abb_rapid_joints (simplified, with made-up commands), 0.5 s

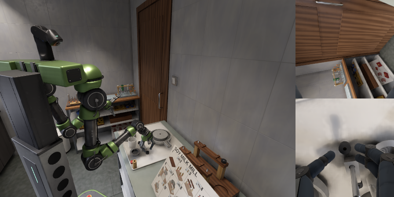R joints 23 -14 126 -15 -74 -158, 384 -382 54, 0 0 -100, -70 72 0, 37, tips 0 -27 145, 12 27 146, -12 27 146. L joints -18 6 126 -2 -101 -2, 598 58 251, 90 -28 -33, -30 14 -94, 126, tips 0 103 127, 12 -102 129, -12 -102 129. Torso joints 618. Base. Camera -381 -786 805, 83 43 -36, 46 -89 -1
T_ROB_R: MoveAbsJ [23.5,-14.4,126.0,-14.7,-74.0,-158.3], v10, fine, tool0;
T_ROB_R: g_MoveTo 36.9;
T_ROB_R: Set_thumb [0.0,-27.3,145.3];
T_ROB_R: Set_index [11.5,26.8,146.4];
T_ROB_R: Set_middle [-11.5,26.7,146.1];
T_ROB_L: MoveAbsJ [-17.9,5.5,126.4,-1.7,-101.0,-1.8], v10, fine, tool0;
T_ROB_L: g_MoveTo 126.1;
T_ROB_L: Set_thumb [0.0,102.8,126.9];
T_ROB_L: Set_index [11.5,-102.1,128.8];
T_ROB_L: Set_middle [-11.5,-102.1,128.8];
Set_torso [618.1];
Set_base [0.0,0.0,0.0];

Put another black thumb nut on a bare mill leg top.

T_ROB_R: MoveAbsJ [23.2,-14.9,123.5,-15.4,-71.4,-156.8], v20, fine, tool0;
T_ROB_R: g_MoveTo 37.1;
T_ROB_R: Set_thumb [0.0,-27.2,145.9];
T_ROB_R: Set_index [11.5,26.0,146.0];
T_ROB_R: Set_middle [-11.5,26.8,146.1];
T_ROB_L: Set_thumb [0.0,102.8,127.1];
T_ROB_L: Set_index [11.5,-102.4,128.6];
T_ROB_L: Set_middle [-11.5,-102.4,128.6];
Set_base [-0.1,0.0,0.0];
